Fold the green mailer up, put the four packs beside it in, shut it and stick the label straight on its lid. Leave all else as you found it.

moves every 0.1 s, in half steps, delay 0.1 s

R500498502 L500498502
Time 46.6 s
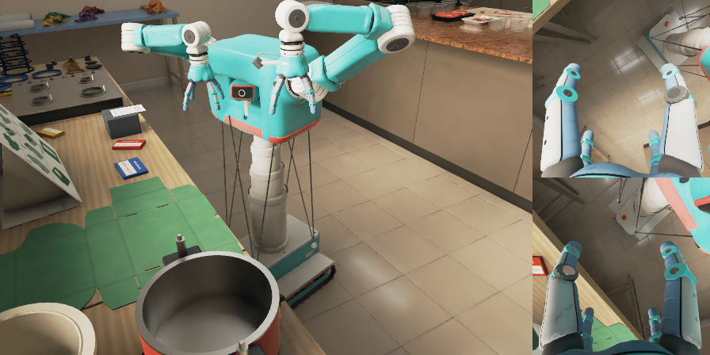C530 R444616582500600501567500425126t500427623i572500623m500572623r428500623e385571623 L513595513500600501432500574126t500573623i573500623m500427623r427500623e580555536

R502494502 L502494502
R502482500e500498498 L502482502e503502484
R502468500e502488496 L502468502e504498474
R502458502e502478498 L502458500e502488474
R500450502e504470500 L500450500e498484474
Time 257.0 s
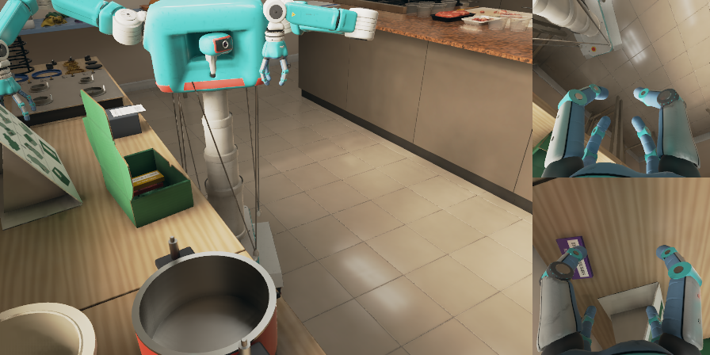C530 R279623587500600500586500449118t500435623i566500623m500566623r434500623e304533646 L504603591499600500579501561050t500532623i532500623m500468623r468500623e574563605

R417530484500480500500
R437546487500486502500
R461552491
R480546496
R492526499
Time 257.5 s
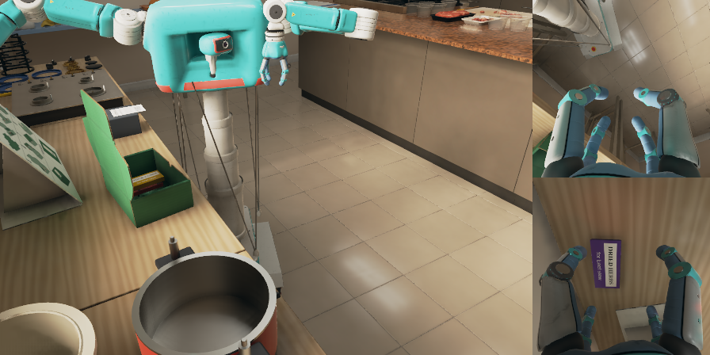C530 R262634583501600501592500461118t500435623i566500623m500566623r434500623e301541630 L504603591499600500579501561050t500532623i532500623m500468623r468500623e574563605

R498508500
hold
hold
R492518497498502502500t500501500i499500500m500499500r501500500
R485540491498506502500t500504501i493500502m500493502r507500502
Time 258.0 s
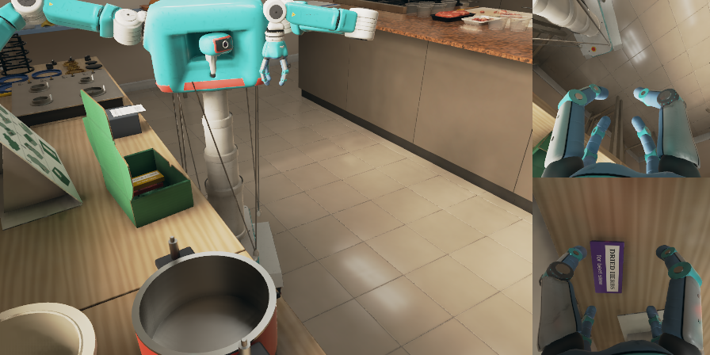C530 R261637583500600500592500461118t500435623i566500623m500566623r434500623e301542628 L504603591499600500579501561050t500532623i532500623m500468623r468500623e574563605

R487544493t500502500i498500500m500498500r502500500
R492538495500502502500t500504501i493500501m500493501r507500501
R496532498t500498499i502500499m500502499r498500499
R498528500t500499499i502500499m500502499r498500499
R498516500t500498499
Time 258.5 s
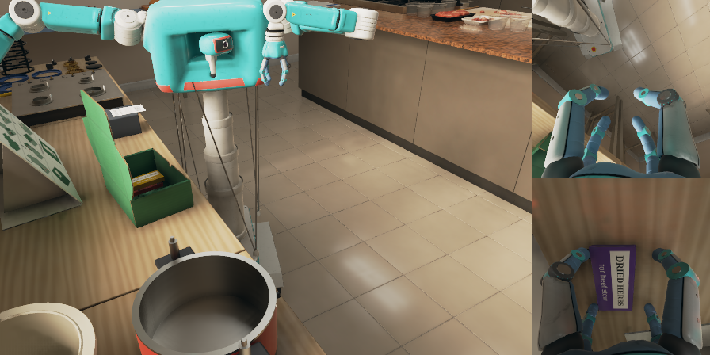C530 R258648582498600500591502458111t500437623i562500624m500562624r438500624e301548620 L504603591499600500579501561050t500532623i532500623m500468623r468500623e574563605

Ri501500500m500501500
hold
hold
R502502502498500498500t500510500i491500500m500491500r509500500
R502502502500500498500t500513500i488500500m500488500r513500500
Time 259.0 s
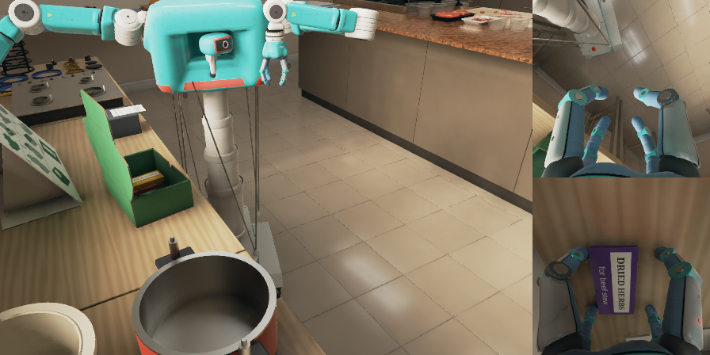C530 R258649581499600500591501458114t500436623i564500623m500564623r436500623e301550619 L504603591499600500579501561050t500532623i532500623m500468623r468500623e574563605

R502502502500500498500i487500500m500489500r513500500
R502502502500500498500t500507500i487500500m500488500r513500500
Rt500505500i487500500m500488500r513500500
Rt500505501i487500501m500488500r513500501
Rt500506500i487500500m500488500r513500500
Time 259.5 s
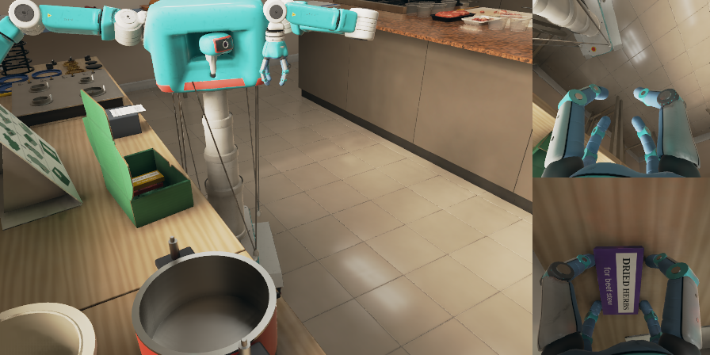C530 R258649582500600500591500458086t500449623i549500623m500548623r452500623e301550618 L504603591499600500579501561050t500532623i532500623m500468623r468500623e574563605

Rt500507500i487500500m500500501r501500500
Rt500496500i488500500m500501500
Rt500501501i494500500m500492499r508500500
Rt500507500i487500498m500482497r518500498
Rt500515499i481500496m500476495r525500496
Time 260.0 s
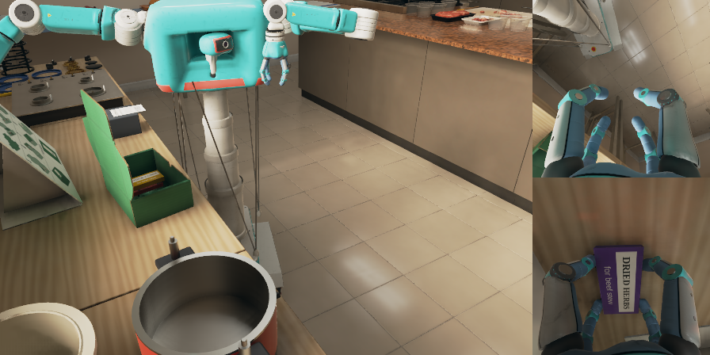C530 R258649582500600501591500458080t500451623i543500623m500544623r454500623e301550619 L504603591499600500579501561050t500532623i532500623m500468623r468500623e574563605

Rm500479496
Ri483500497m499480496r523500496
Rm499480496r522500496
Rm499480496
Rm499480496
R504500502m499480496
R506482504m498480496
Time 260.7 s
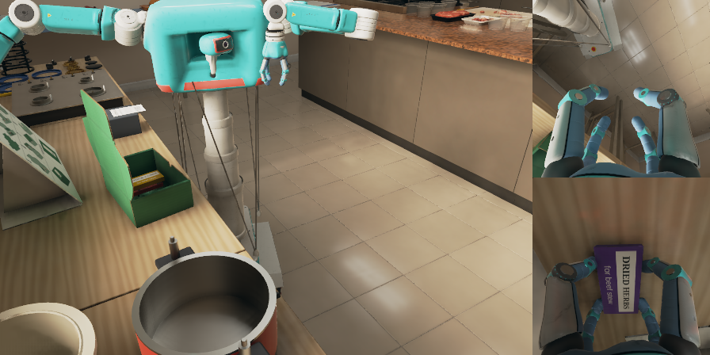C530 R258649582500600500591500458076t500453623i540500622m500542623r455500623e301550619 L504603591499600500579501561050t500532623i532500623m500468623r468500623e574563605

R511460507m498480496
R515438511i484499497m498480496r522499496
R521426514i484499497m498480496r522499496
R529420516i484499497m498480496r522499496
R537420515i484499497m497480496r522499496e507466572
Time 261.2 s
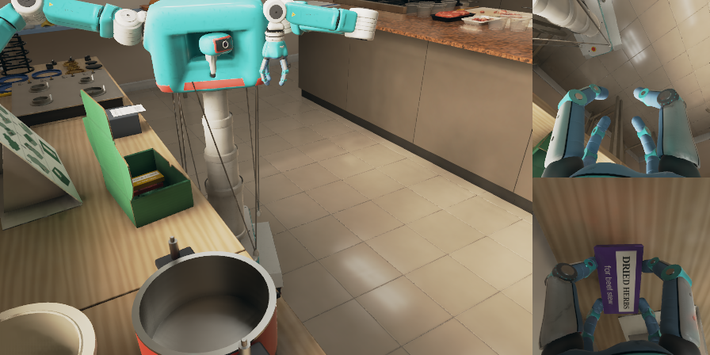C530 R263635584500600500591500458076t500453623i541500623m500542623r456500623e301542628 L504603591499600500579501561050t500532623i532500623m500468623r468500623e574563605

R552430518500506500500i484499497m497480496r522499496
R570446519500512500500i484499497m497480496r522499496
R588466519500518500500i484499497m497480496r522499496
R602484516500522500500i484499497m497480496r522499496
R605494514500524500500i484499497m497480496r522499496
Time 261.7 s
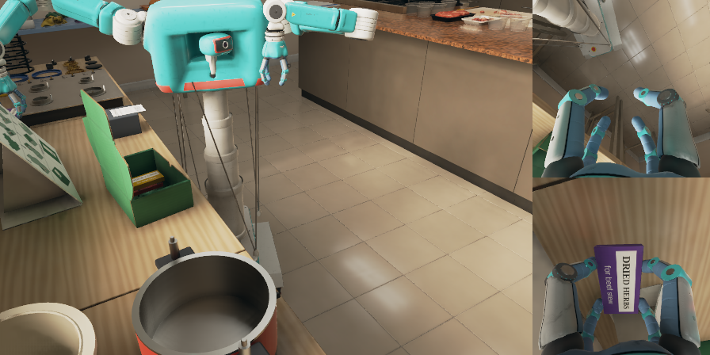C530 R281621588500600500586500449076t500453623i541500623m500542623r456500623e304534646 L504603591499600500579501561050t500532623i532500623m500468623r468500623e574563605

R607498512500524498500i484499497m496480496r522499496
R606500502500526498500i484499497m496480496r522499496
R605498488502526498500i484499497m496480496r522499496e495502490
R602498470502524498500i484499497m496480496r522499496
R597498457500522498500i484499497m496480496r522499496
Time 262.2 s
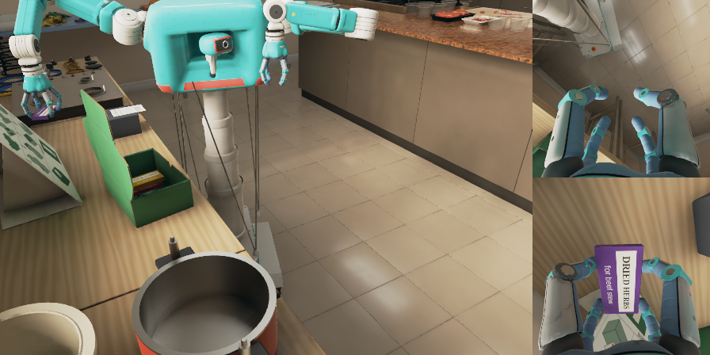C530 R311621587500600500572500430076t500453623i541500623m500542623r456500623e306530650 L504603591499600499579501561050t500532623i532500623m500468623r468500623e574563605

R595500451500524498500i484499497m496480496r522499496
R592498445500526500500i484499497m496480496r522499496
R592496443500526500500i484499497m496480496r522499496
R590496443500524498500i484499497m496480496r522499496
R590498443500524498500i484499497m496480496r522499496
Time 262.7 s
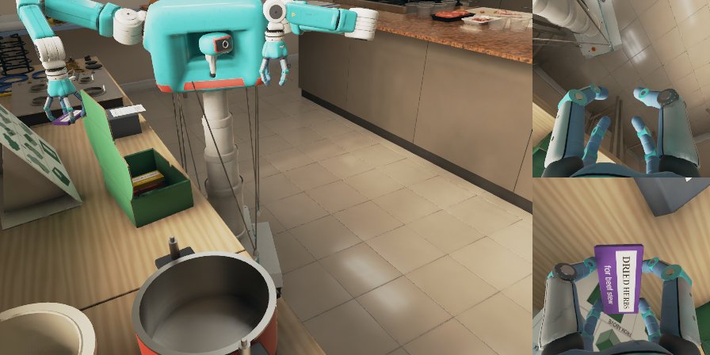C530 R336621572500600500554500416076t500453623i541500623m500542623r456500623e302537631 L504603591499600500579501561050t500532623i532500623m500468623r468500623e574563605

R590498443498524500500i485499497m496480496r522499496
R592496443498524500500i485499497m495480496r522499496
R592496445500526498500i485499497m495481496r522499496
R590498445500526498500i485499497m495481496r522499496e541530403
R590498443500524500500i485498498m495481496r522499496e551524404
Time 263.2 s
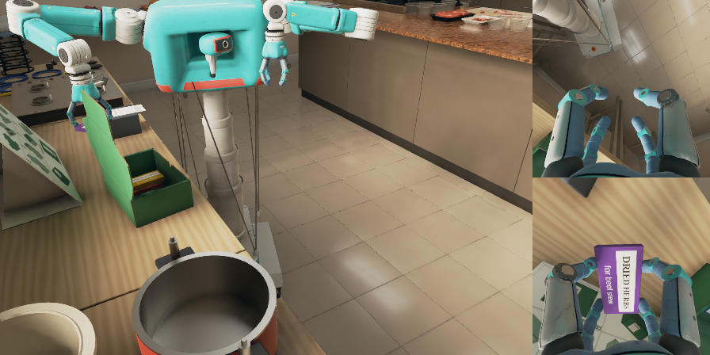C530 R361621556500600500534500406076t500453623i541500622m500542623r456500623e306548603 L504603591499600500579501561050t500532623i532500623m500468623r468500623e574563605

R590496443500524500500i485498498m495481496r522498496
R590496443500524498500i485498498m495481496r522498496
R588496441498524498500i485498497m495481496r521498496
R584496438498524500500i485498497m495481496r521498496
R577496428500524500500i485498497m495481496r521498496
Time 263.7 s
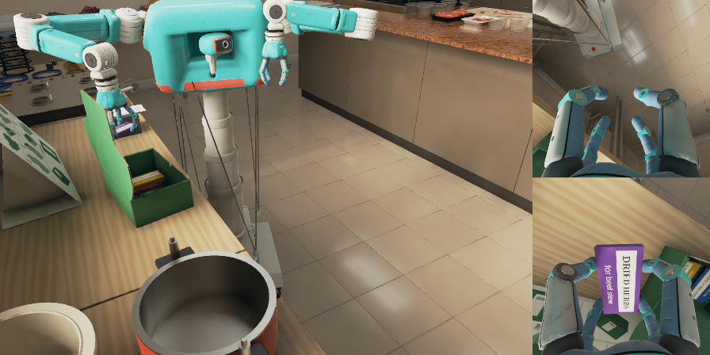C530 R386621539500600500512500401075t500454623i541500623m500542623r456500623e323554579 L504603591499600500579501561050t500532623i532500623m500468623r468500623e574563605

R566498419500522500500i485498497m495481496r522498496
R558496413498522498500i485498497m495481496r522498496
R552498412498524498500i485498497m495481496r521498496e583510458
R544510416500522500500i485498497m495481496r521498496e587512463
R535526427500518500500i485498497m495481496r521498496
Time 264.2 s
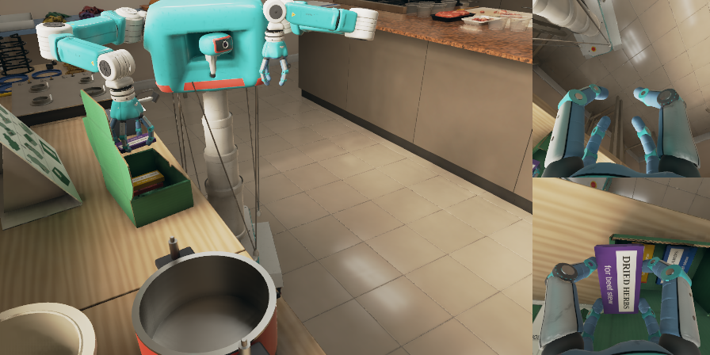C530 R402622516501600500489500401075t500454623i541500623m500542623r456500623e346559564 L504603591499600500579501561050t500532623i532500623m500468623r468500623e574563605

R519548454498512500500i485498497m495481496r522498496
R505566482i486498497m494481496r522498496
R500562496t499512498i486498497m494481496r521498496
R500552500t499512498i486498497m494481496r521498496
R500542502i486498498m494481497r522498496
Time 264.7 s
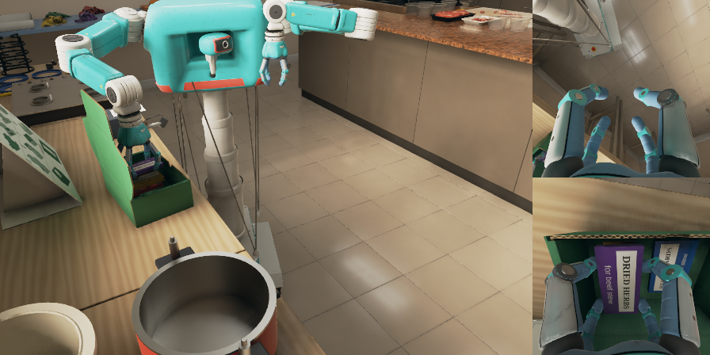C530 R406636507500600500482500402075t500454623i541500623m500542623r456500623e359568560 L504603591499600500579501561050t500532623i532500623m500468623r468500623e574563605

R498534502i486498498m494481497r522498496
R498520502i486498498m494481497r522498496
Rt499511499i485498498m494480496r522498496
Rt499511499i485498498m494480496r521498496
Rt499511499i485498498m494480496r521498496
Rt500508499i489499498m497485497r516499497
Rt500503500i496500500m498495500r506500500
Rt500499500i501500500m500501500r499500500
Rt500498500i502500500m500502500r498500500
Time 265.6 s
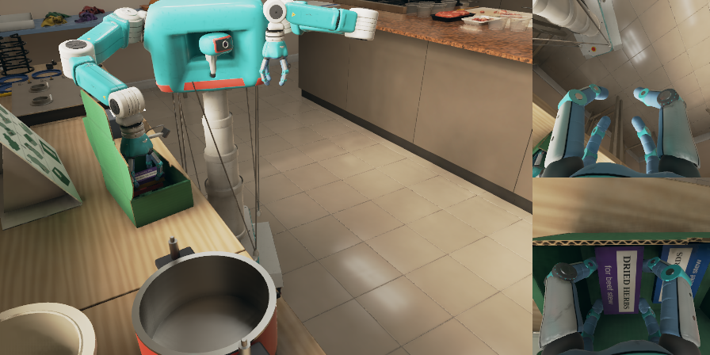C530 R406643507500600499482499402077t500453623i542500623m500544623r455500623e360572560 L504603591499600500579501561050t500532623i532500623m500468623r468500623e574563605

Rt500497500i503500500m500503500r497500500
Rt500496500i504500500m500504500r497500500
Rr497500500
Ri503500500m500503500
Rt500501500
Ri503500500
R500492502
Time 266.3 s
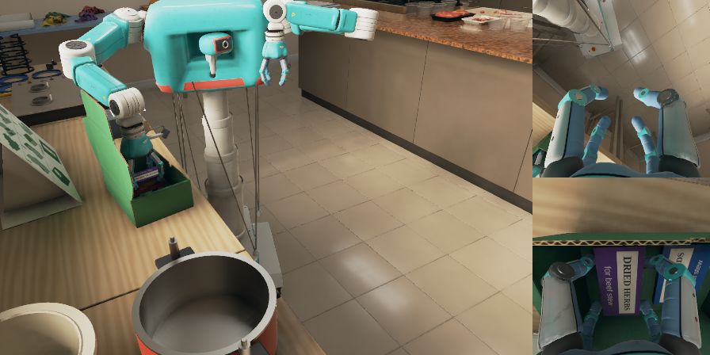C530 R406643507500600500482500402087t500449623i548500623m500549623r450500623e360572560 L504603591499600500579501561050t500532623i532500623m500468623r468500623e574563605

R500474502
R500454502
R500436502e492462499
R499424508500498500500
R500424528500486500500
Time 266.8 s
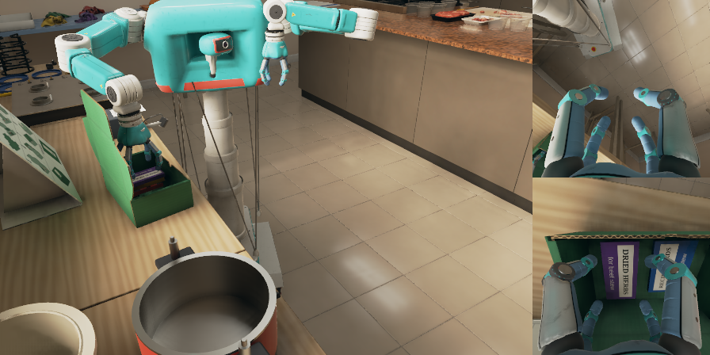C530 R406632507500600499483499402086t500450623i549500623m500549623r450500623e358567560 L504603591499600500579501561050t500532623i532500623m500468623r468500623e574563605

R500432552500472500500
R500448574500460500500
R499462590500450500500
R499470596500448502500e455472519
R499470596500448502500
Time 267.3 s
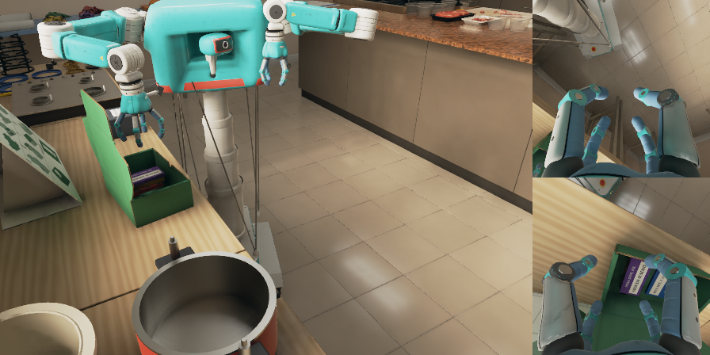C530 R406618525500600499517499401086t500450623i549500623m500549623r450500623e347558563 L504603591499600500579501561050t500532623i532500623m500468623r468500623e574563605

R501470596502448500500
R501470596502448500500
R499470596500446500500
R501470596500446500500
R501470596502448502500
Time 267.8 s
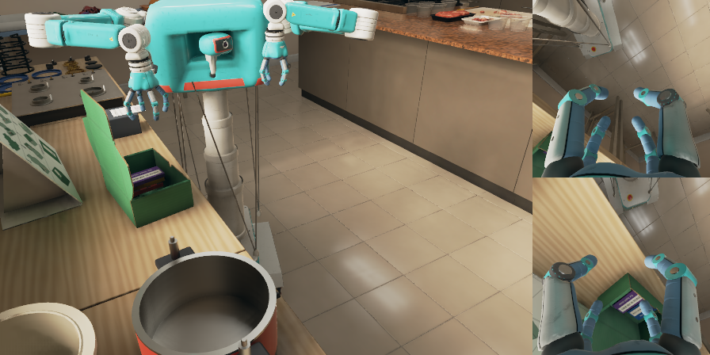C530 R407610554501600499566499425086t500450623i549500623m500549623r450500623e336551569 L504603591499600500579501561050t500532623i532500623m500468623r468500623e574563605

R499470594502450502500
R499472588500452500500
R500474580500456500500e500476506
R501480560502468500500
R501486538502480500500
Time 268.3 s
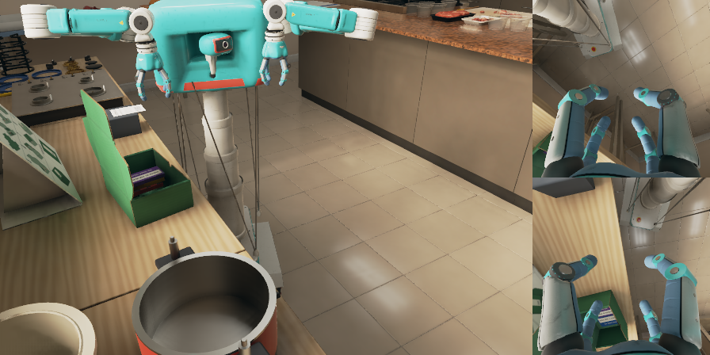C530 R407603575500600500590500457086t500450623i549500623m500549623r450500623e335547571 L504603591499600500579501561050t500532623i532500623m500468623r468500623e574563605

R501494518500490500500
R500498506
R500498502
hold
B500500501
B500500511
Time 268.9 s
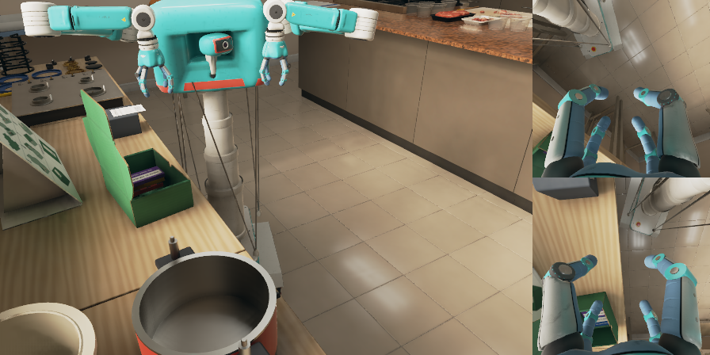C530 R407602578500600500593500463086t500450623i549500623m500549623r450500623e335545571 L504603591499600500579501561050t500532623i532500623m500468623r468500623e574563605

B501500528
B502501545
L502498502 B503502553
R502498498 B503503553
L500498500 B502505544
